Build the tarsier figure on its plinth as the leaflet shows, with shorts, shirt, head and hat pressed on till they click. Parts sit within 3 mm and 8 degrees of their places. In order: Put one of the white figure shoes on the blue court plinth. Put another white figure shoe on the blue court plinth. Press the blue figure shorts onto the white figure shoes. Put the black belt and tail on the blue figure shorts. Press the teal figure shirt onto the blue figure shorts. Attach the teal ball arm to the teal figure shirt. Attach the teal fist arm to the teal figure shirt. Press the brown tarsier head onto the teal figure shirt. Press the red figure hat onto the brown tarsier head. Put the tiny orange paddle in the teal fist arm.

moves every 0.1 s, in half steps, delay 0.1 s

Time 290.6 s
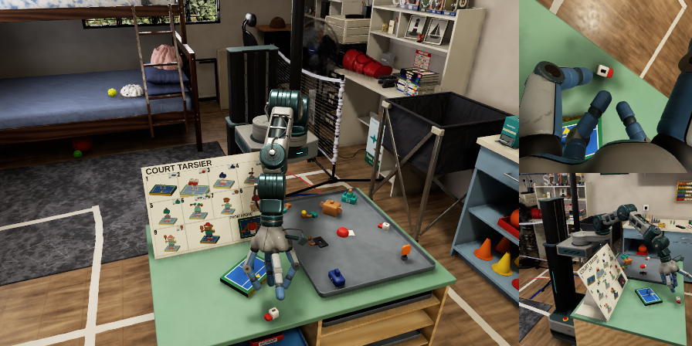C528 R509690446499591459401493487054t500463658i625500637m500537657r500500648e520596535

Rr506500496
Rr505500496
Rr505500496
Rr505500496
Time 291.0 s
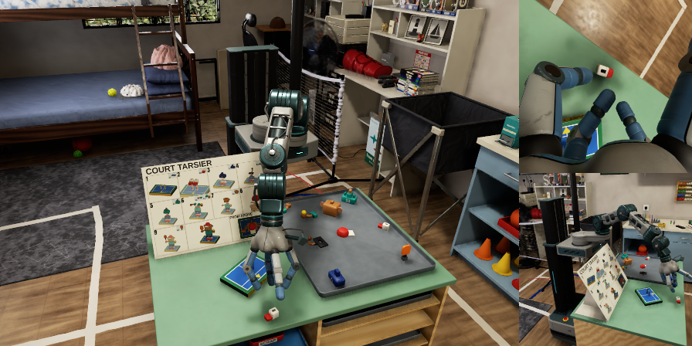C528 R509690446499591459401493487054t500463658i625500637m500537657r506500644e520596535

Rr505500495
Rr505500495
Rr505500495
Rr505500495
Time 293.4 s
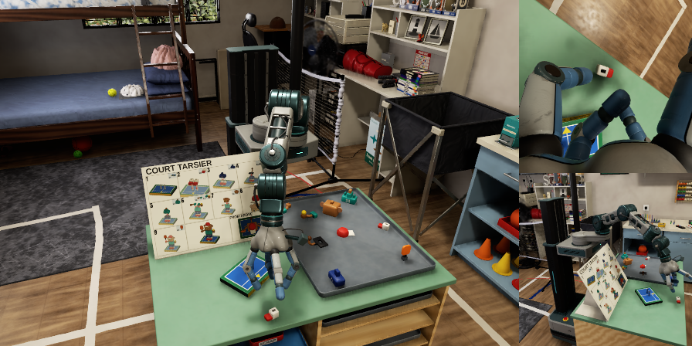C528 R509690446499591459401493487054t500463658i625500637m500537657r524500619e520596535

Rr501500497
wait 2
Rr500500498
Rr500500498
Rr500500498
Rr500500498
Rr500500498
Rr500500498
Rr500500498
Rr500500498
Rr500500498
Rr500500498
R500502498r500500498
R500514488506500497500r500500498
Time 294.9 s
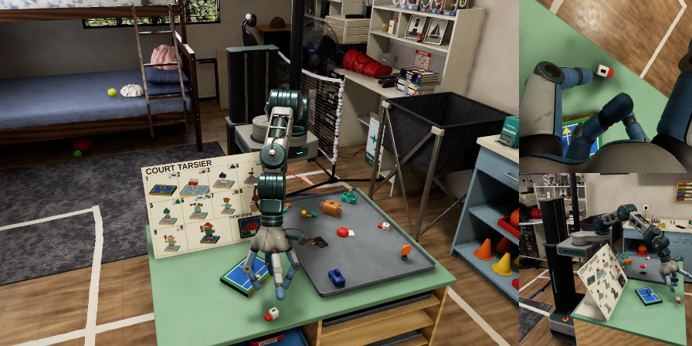C528 R509690446499591459401493487054t500463658i625500637m500537657r525500611e520597535

R499528474511500495500r500500498
R500540464517500494500r500500498
R500546464517502494500r500500498
R501548474512500497500r500500498
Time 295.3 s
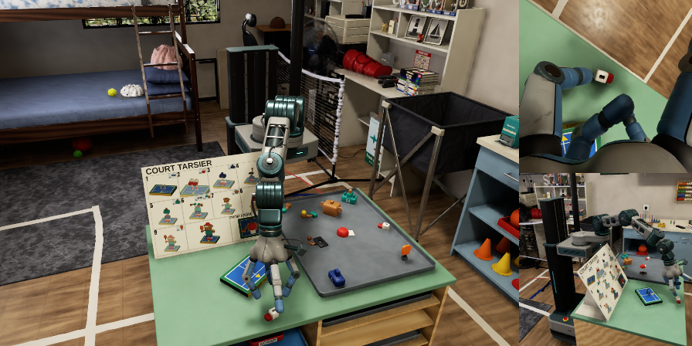C528 R509697441502595468401498487054t500463658i625500637m500537657r525500609e515611527

R500548486506500497500r500500498
R501538494502500498500r500500498
R500530498r500500498
R500516500r500500498
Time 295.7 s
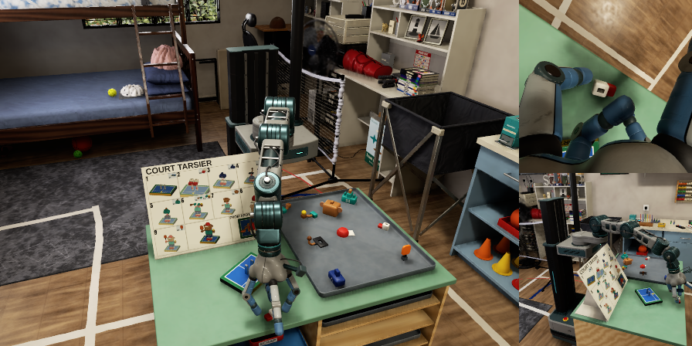C528 R509706438504596473401500487054t500463658i625500637m500537657r525500607e512621524

Rr500500498
R500500500r500500498
Rr500500498
Rr500500498
R500504500r500500498
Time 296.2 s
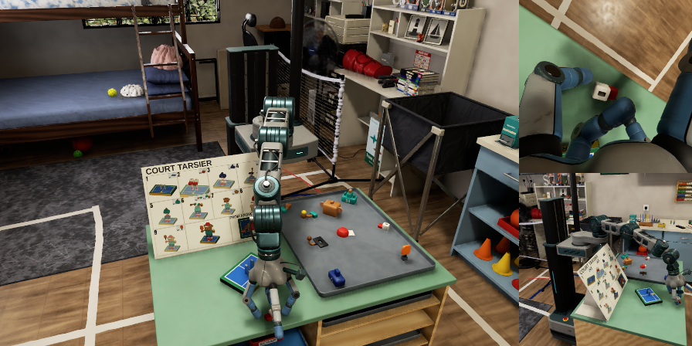C528 R509708438504596473401501487054t500463658i625500637m500537657r524500604e512622524

R500506498r500500498
R498506498500498500500r500500498
Rr500500498
hold
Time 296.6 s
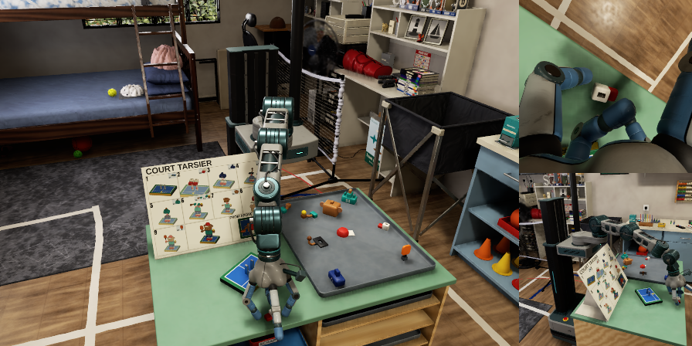C528 R509708438504596473401501486054t500463658i625500637m500536657r524500602e511623524

Rm500502501r500500498
Rt500506500m500497501
Rt500503502r499500498
hold
Rt500500501m500499500r499500498
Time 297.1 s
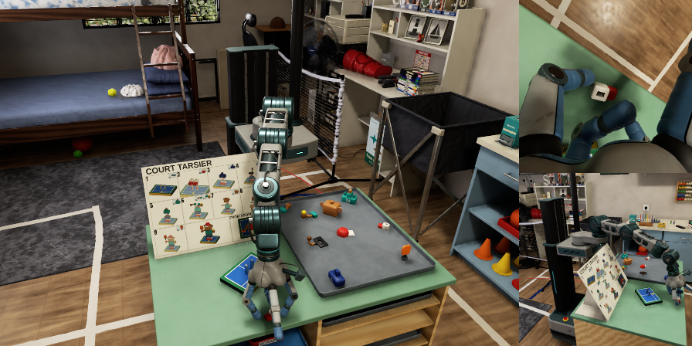C528 R508708438504596473401501486048t500467659i625500637m500534658r524500599e511623524

Rr500500499
hold
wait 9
R502482500
R500460502498498502500
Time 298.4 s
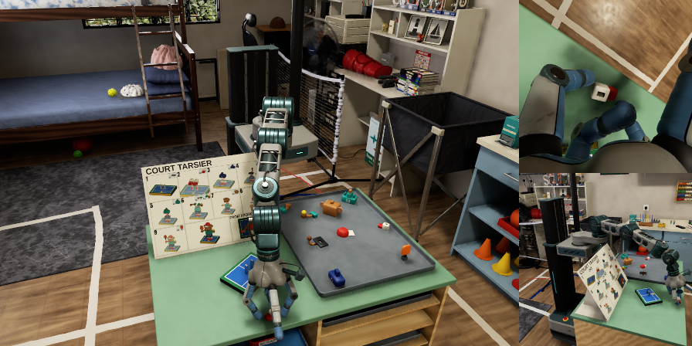C528 R508708438505596473401501486047t500467659i625500637m500534658r524500598e511621524

R494440515491486509500
R488436530486470516500
R485446538485456522500e528414545
R481462541487446526500
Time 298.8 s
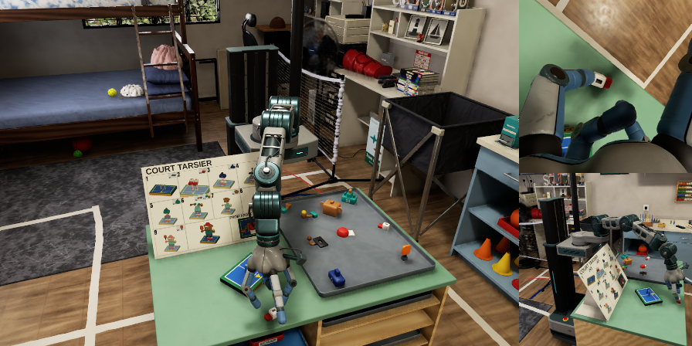C528 R507696442502594466405491471048t500467659i625500637m500534658r524500598e516603530

R481476541491442527500
R481480541494440529500
R481484541498440529500
R483486538501440528500
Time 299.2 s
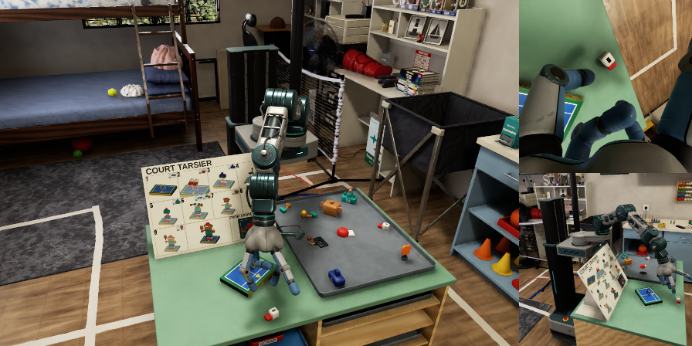C528 R503690451499591459429471436048t500467659i625500637m500534658r524500598e517593538

R482490536504440530500
R481494539503440528500
R483494538505440526500
R480496537509440523500
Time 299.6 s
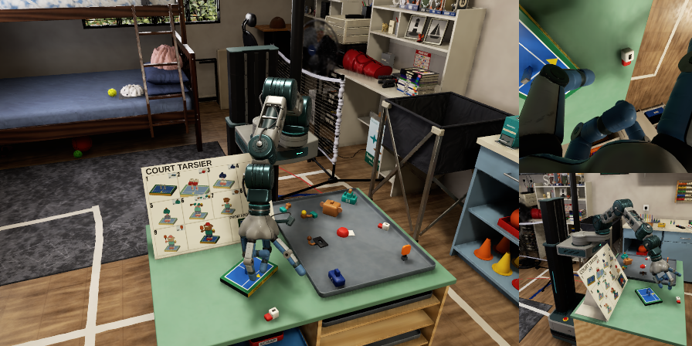C528 R499688459498592460471461412048t500467659i625500637m500534658r524500598e516587542

R482498534518442516500
R482500532525442509500
R481500529530444500500
R483504526535448492500
